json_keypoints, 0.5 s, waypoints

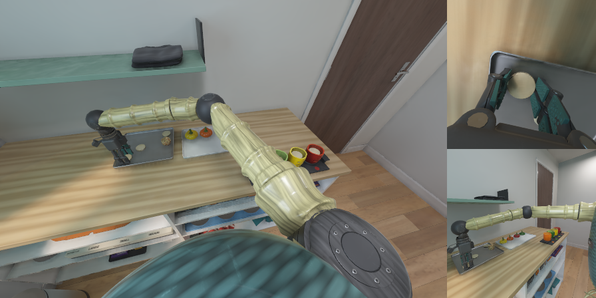R 838 159 843, 1 -1 -100, 94 -35 1, 49. Base. Head -29 45. Camera 121 -40 1437, 61 -34 -71, -49 -87 0
{"arm": {"points": [837.7, 159.6, 963.5, 805.8, 170.7, 843.2, 870.9, 146.5, 843.7]}, "base": [0.0, 0.0, 0.000], "head": [-0.509, 0.793]}

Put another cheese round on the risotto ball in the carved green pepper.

{"arm": {"points": [829.4, 138.4, 999.7, 800.1, 148.6, 879.5, 859.9, 126.3, 880.0]}}
